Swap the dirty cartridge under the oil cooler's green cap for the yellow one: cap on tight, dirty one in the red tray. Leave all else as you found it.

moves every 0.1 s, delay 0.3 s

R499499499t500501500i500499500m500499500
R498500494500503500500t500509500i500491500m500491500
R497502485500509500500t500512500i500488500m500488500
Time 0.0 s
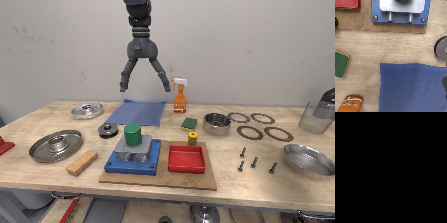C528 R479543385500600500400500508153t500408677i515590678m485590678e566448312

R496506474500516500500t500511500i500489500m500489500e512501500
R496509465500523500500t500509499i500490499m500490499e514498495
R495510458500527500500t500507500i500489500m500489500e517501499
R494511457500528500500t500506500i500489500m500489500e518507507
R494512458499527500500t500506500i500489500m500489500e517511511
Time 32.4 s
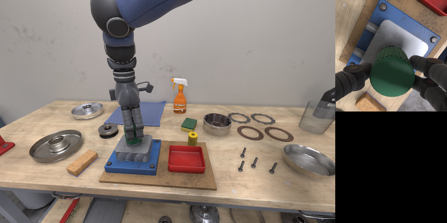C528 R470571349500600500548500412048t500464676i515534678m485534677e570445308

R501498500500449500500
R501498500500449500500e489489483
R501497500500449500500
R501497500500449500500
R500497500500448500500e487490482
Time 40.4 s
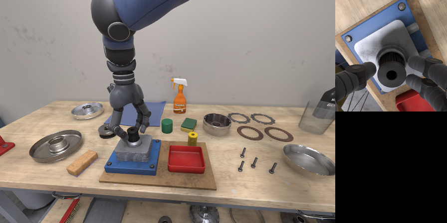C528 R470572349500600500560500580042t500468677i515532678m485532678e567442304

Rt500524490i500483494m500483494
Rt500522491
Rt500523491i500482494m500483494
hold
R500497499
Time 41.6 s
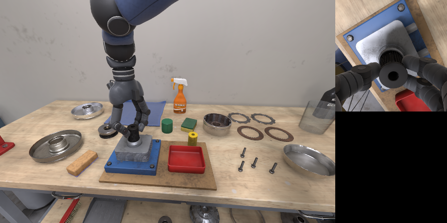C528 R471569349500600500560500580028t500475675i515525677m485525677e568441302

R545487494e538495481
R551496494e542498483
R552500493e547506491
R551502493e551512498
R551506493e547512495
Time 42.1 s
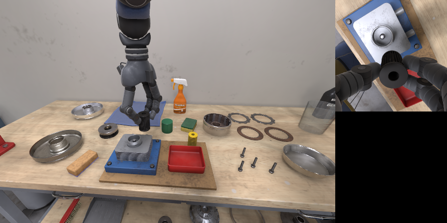C528 R484556348500600500560500580028t500475675i515525677m485525677e581436291

R547515493e541512496
R540525493e541522510
R525537497e529526524
R512543500e513522527
R502536499e502514522
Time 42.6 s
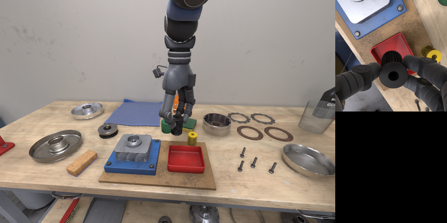C528 R514560344499600500560500580028t500475675i515525677m485525677e611444288

R499524498e500509515
R498511498e501505507
R499503498e502503502
Re502502501
hold
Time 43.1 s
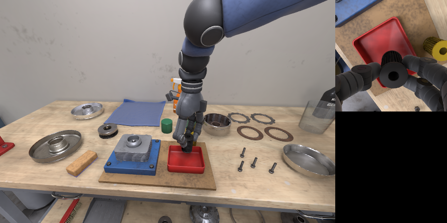C528 R519578343500600500560500580028t500475675i515525677m485525677e613450297

hold
hold
R499509499
R499519499
R499523500
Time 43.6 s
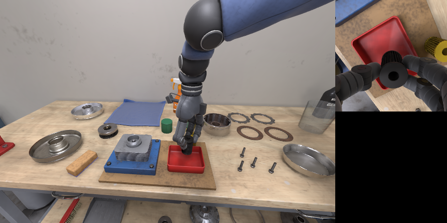C528 R519578343500600500560500580028t500475675i515525677m485525677e613451298

R499519500e500508512
R499515499e500506509
R499510498t500517494i500486495m500487496e501505506
R499505498t500506498i500495499m500495499e502504504
R499501499t500499500i500501500m500501500e502503502
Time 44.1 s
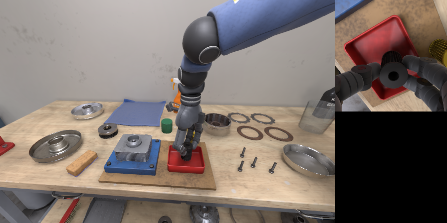C528 R519587343500600500560500580028t500475675i515525677m485525677e612454303

Rt500498500i500502500m500502500e502503502
Rt500498500i500504500m500504500
Rt500497500i500504500m500504500
Rt500488500i500511500m500512500
R499499499m500509501
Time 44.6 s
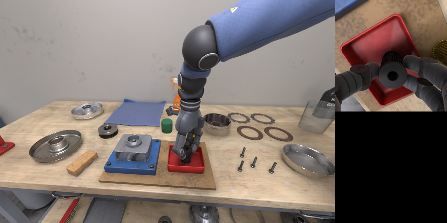C528 R519590343500600500560500580032t500473676i515527678m485527677e612455305

Rt500492501m500507501
Rt500497501
R499496499
R499488499
R499478501
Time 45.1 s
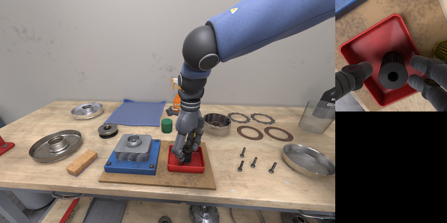C528 R519590343500600500560500580054t500461676i515537678m485537678e612456305

R501468504e505489482
R504467512e504489483
R509477527e502496494
R513491538t500499500i500501501m500502500e500503505
R514500541e499506510
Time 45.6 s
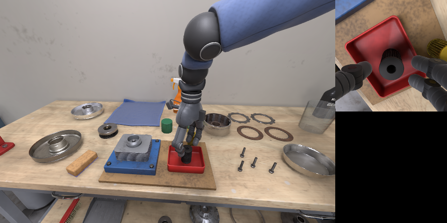C528 R519582344500600500560500580056t500460677i515538678m485538678e613453300

R512502535500501500500e498506510
R508501524
R505500514
hold
R500499501
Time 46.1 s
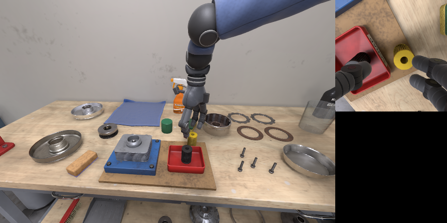C528 R526578362500600499560501580058t500460677i515540678m485539678e613453301

hold
hold
R499507498t500502500i500498500m500499500
R499515497t500505499i500496499m500497500
R500521497t500502500i500498500m500499500
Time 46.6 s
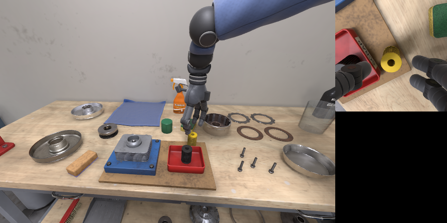C528 R528578366500600500561500579058t500460677i515540678m485540678e613454302

R500521498t500506499i500495499m500495499
R500519498t500501500i500499500m500499500
R499514498t500508499i500494499m500494499
R499508499t500502500i500497500m500498500
Rt500510500i500489500m500490500
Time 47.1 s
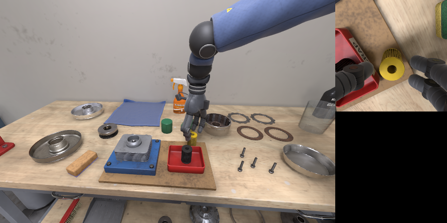C528 R528587365500600500561500579050t500464676i515536678m485537678e613457306

R499500499t500509501i500489501m500489501
Rt500504501i500495501m500489501
Rt500499500i500501500m500496500
Rt500507498i500495498m500497499
Rt500515495i500489497m500493497
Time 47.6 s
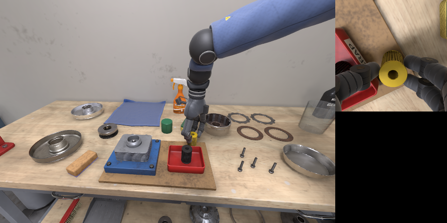C528 R528591365500600500561500579032t500473677i515527679m485527678e614459309

Ri500489497
R498497499t500516494i500487496m500490496
R498489499m500489496e498494494
R499478499t500516495i500486496
R499464498m500488497
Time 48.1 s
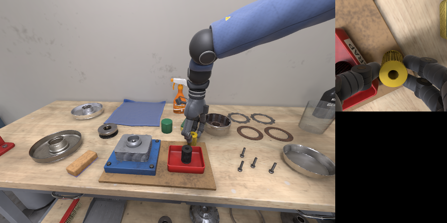C528 R528591365500600500561500579029t500474676i515526678m485526678e614460309

R498455499t500516494
R496450499t500517494i500485495m500488496
R492450497t500519493i500483495m500486495e490480478
R481455494t500521492i500482494m500484495
R469464491
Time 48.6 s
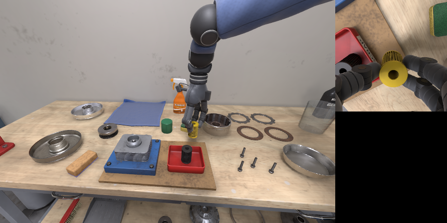C528 R528575365499600500561500579029t500475676i515526678m485526678e614454301

R459478488
R453490486
R451497486
R451499485e469497511
R451499484
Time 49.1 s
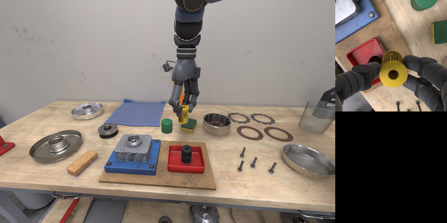C528 R511556361500600500561500580028t500475676i515526678m485525678e601444296

R451499484
R451500485
R452502486
R458507488
R466511490
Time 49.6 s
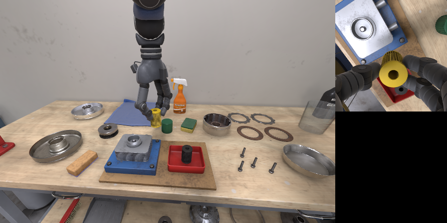C528 R488556354500600500561500579028t500475676i515526678m485525678e587443300

R479515493
R490516496
R497510499
hold
hold
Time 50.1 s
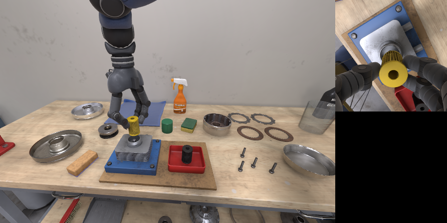C528 R471562349500600500561500580028t500475676i515526678m485525678e573445307

hold
R498504498
R498509497e497502503
R498511497e497503504
R499510498
R499511499
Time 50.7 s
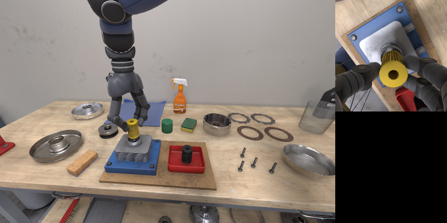C528 R470564349500600500561500579028t500475676i515526678m485525678e573446309

R499510500
R499509499
R499511499
R499512499
R499512499
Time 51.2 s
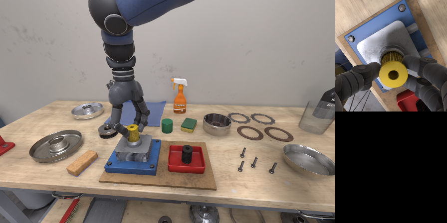C528 R470570349499600500561501579028t500475676i515526678m485525678e572448311

R500509499
hold
hold
R499503499t500511497i500491498m500492498
R499500499t500501500i500500501m500499500
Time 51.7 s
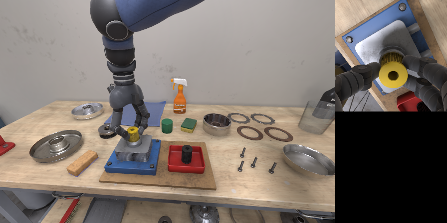C528 R470572349499600500561500579028t500475676i515525677m485525677e572449313

R499499499t500499500i500501500m500501500
Rt500498500i500503500m500503500
R499500499t500497500i500504500m500504500
R499498499t500492500i500508500m500508500
R499489499t500486500i500510500m500512500
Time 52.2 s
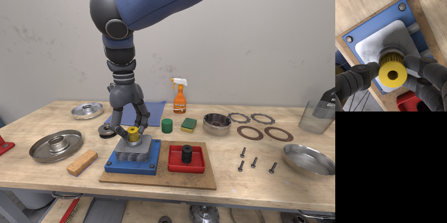C528 R470572349500600500561501579032t500473677i515527678m485526678e572449313

R500478500t500490500m500509500
R503468505m500505500
R508464514t500498500i500504500m500503500
R516474527t500490500i500511500m500510500
R523487538t500488500i500512500m500512500
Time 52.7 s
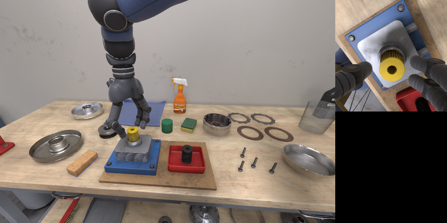C528 R471566349500600500561500579055t500460677i515537678m485538678e573447311

R526497543e503501501
R526500543
R525500542
R526501541
R526503542
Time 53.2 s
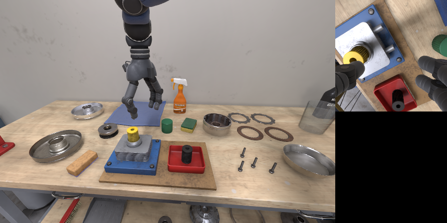C528 R482558367499600499561501579078t500449677i515549678m485549678e576445306

R526507542
R523517538
R519528532
R512537520
R505541509
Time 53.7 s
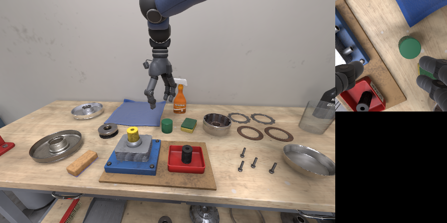C528 R496560390499600499561501579080t500448677i515550678m485550678e577448310

R501535502
R499523500
R499511498
R499503498
hold
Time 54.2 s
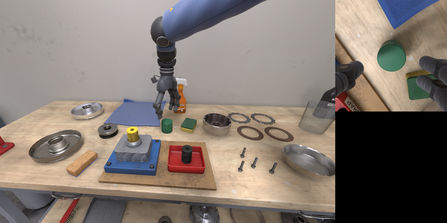C528 R501579397500600499561501580080t500448677i515550678m485550678e579457320

hold
R498509499t500504500i500497500m500496500
R498519499t500507500i500495500m500495500
R499525499t500503500i500497500m500497500
R499524500t500507499i500494500m500494500
